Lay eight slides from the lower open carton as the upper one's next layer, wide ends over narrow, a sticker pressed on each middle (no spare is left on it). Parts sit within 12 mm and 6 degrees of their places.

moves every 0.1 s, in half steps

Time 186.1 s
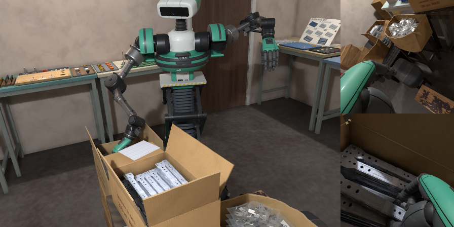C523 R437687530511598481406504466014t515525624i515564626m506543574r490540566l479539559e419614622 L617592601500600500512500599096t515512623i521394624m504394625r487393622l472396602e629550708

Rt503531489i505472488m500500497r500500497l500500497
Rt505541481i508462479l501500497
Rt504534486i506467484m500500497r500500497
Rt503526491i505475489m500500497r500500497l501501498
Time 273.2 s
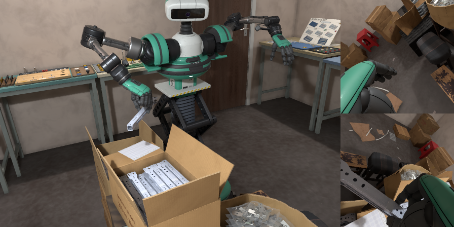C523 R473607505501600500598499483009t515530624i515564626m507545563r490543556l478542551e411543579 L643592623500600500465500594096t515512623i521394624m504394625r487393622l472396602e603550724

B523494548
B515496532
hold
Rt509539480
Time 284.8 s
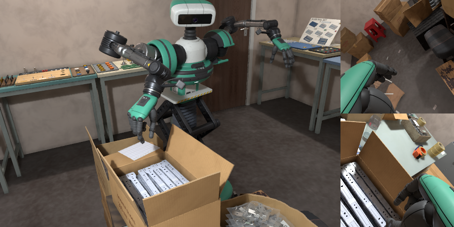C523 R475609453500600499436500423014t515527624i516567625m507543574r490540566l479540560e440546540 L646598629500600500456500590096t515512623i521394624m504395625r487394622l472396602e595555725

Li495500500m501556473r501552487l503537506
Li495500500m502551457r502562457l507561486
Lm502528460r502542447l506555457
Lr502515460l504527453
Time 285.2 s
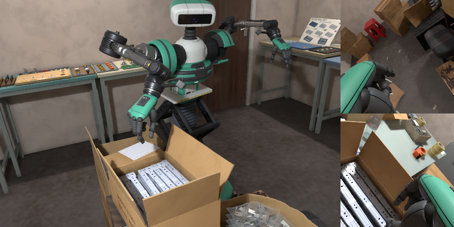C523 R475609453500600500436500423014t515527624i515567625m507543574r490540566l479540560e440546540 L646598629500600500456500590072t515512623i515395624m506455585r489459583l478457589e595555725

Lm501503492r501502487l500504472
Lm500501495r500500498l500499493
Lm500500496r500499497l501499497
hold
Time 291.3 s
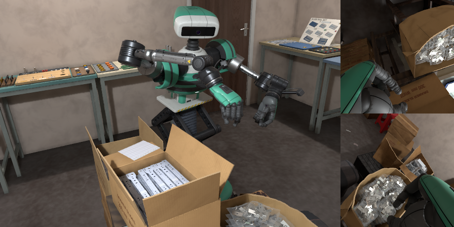C523 R545605466500600500572500430007t515531625i515562625m506544574r490540566l478539559e458555531 L585624506433500425500400499007t515469624i515438625m506456575r490460566l479461559e627622624

L497496503498500499500 B486504460
B482505448
B478506438
B476507430
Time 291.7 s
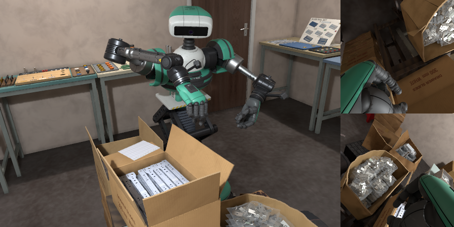C523 R514605472500600500560500420007t515531625i515562625m506544574r490540566l478539559e441555548 L560624505422500437500400500007t515469624i515438625m506456575r490460566l479461559e622622615

B474508426
B473508424
L501500503 B474507425
B476507430
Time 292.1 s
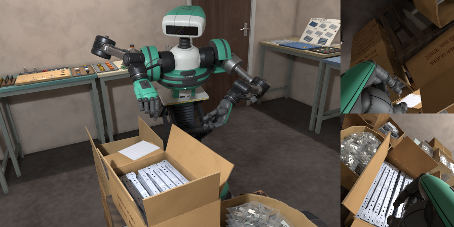C523 R475605488501600500541499409007t515531625i515562625m506544574r490540566l478539559e421555578 L527623511410500456500400500007t515469624i515438625m506456575r490460566l479461559e612622604

B478506437
B481505447
B485503459
B490502472
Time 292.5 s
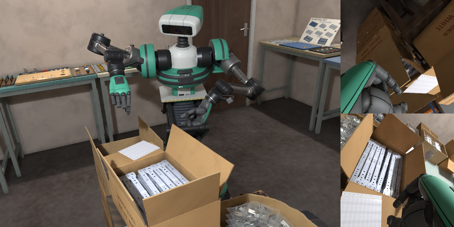C523 R452605503501600499527499404007t515531625i515562625m506544574r490540566l478539559e410555602 L506623518405500469500400500007t515469624i515438625m506456575r490460566l479461559e603622597

B495501486
hold
hold
hold
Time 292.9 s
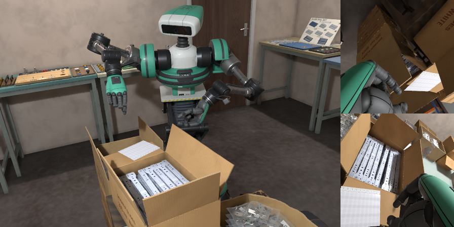C523 R450605504500600500526500403007t515531625i515562625m506544574r490540566l478539559e409555606 L505624518405500470500400500007t515469624i515438625m506456575r490460566l479461559e601622596

hold
hold
hold
hold
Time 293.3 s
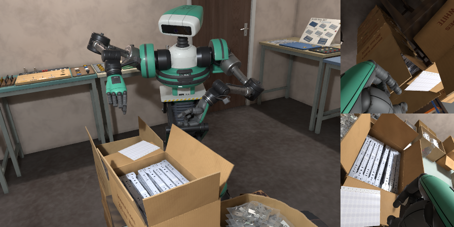C523 R450605505500600500526500403007t515531625i515562625m506544574r490540566l478539559e409555606 L505624519405500470500400500007t515469624i515438625m506456575r490460566l479461559e601622596

L489522489504498491500
L474544479506494481500
L462560472508492475500
L459566468510492474500
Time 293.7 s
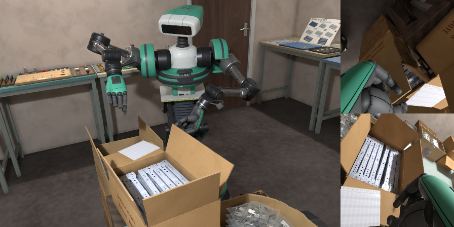C523 R450605505500600500526500403007t515531625i515562625m506544574r490540566l478539559e409555605 L499634514407514467487401495007t515469624i515438625m506456575r490460566l479461559e595621593

L457558463509492478500
L454546460506494481500
L455532462503496488500
L460520467
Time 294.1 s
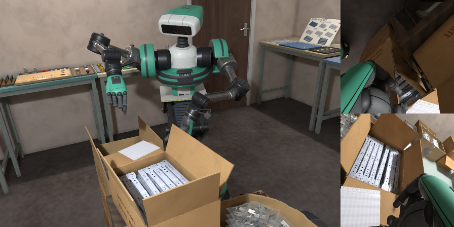C523 R450605504500600500526500403007t515531625i515562625m506544574r490540566l478539559e409555605 L490643507410525465476403491007t515469624i515438625m506456575r490460566l479461559e580617587

L476508480501498498500
hold
hold
hold
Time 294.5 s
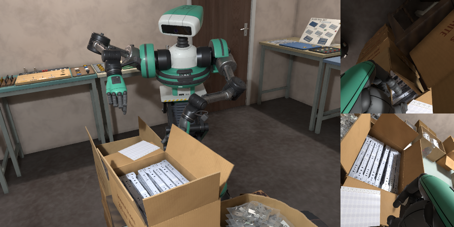C523 R450605505500600500526500403007t515531625i515562625m506544574r490540566l478539559e409555605 L487644504410526464476404490007t515469624i515438625m506456575r490460566l479461559e575616586

L483502489
L468504478
L465502475
L472502478e458470492
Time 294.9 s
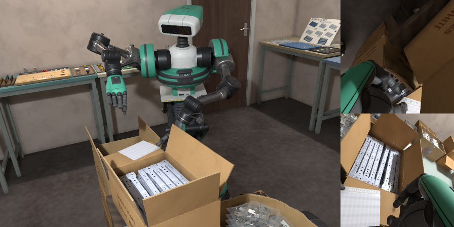C523 R450605504500600500526500403007t515531625i515562625m506544574r490540566l478539559e409555605 L481645500410526465476404490007t515469624i515438625m506456575r490460566l479461559e568613585

L477500478e461464491
L480498479e460466492
L488498487e474480496
hold
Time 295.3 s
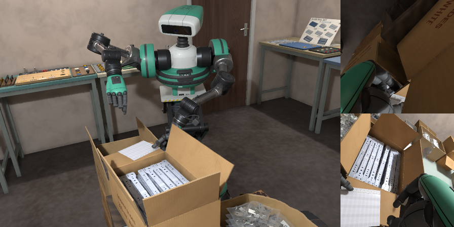C523 R450605505500600500526500403007t515531625i515562625m506544574r490540566l478539559e409555605 L478645496410526465476404490007t515469624i515438625m506456575r490460566l479461559e560607583

L500500500
hold
Lr500499499
hold
L497500501
Lr499500500
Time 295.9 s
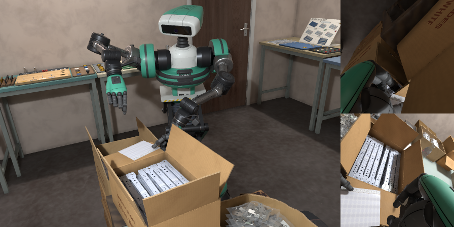C523 R450605505500600500526500403007t515531625i515562625m506544574r490540566l478539559e409555605 L478645497410526464475404490007t515469624i515438625m506456575r490459565l479461559e560607583

hold
hold
Lt500494500i500504500r500500501
hold
Li501505500
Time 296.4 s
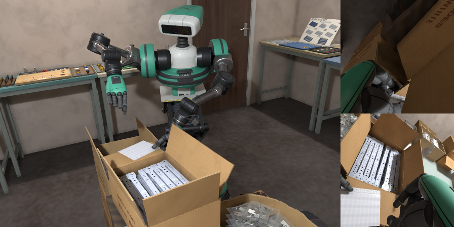C523 R450605505500600500526500403007t515531625i515562625m506544574r490540566l478539559e409555605 L478645497410526465475404490001t515465625i516441625m506456575r490460566l478461559e560607583

Lt500495500i501505500
Lt500499500i501505500
Li500505500
Lt500497499
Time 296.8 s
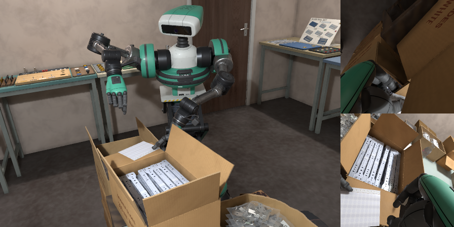C523 R450605505500600500526500403007t515531625i515562625m506544574r490540566l478539559e409555605 L478645497410526465475404490000t515463625i516445626m506456575r490460566l478461559e560607583

Lt501492498i501505498m500500498r500500498l501500499
Lt501491497i501505497m500500497r500500497l501500497
Lt501491497i501507497m500500497
Lm500500497r500500497
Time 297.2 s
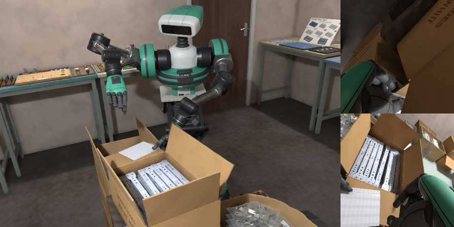C523 R450605505500600500526500403007t515531625i515562625m506544574r490540566l478539559e409555606 L478645497410526465476404490000t515461624i516446625m506456572r490460564l479461557e560607583

Lm500500497r500500497l500500498
L501498503m500500497l500500498
L504498506m500500497r500500497l500499498
L506500507m500500497l501499498e518498499
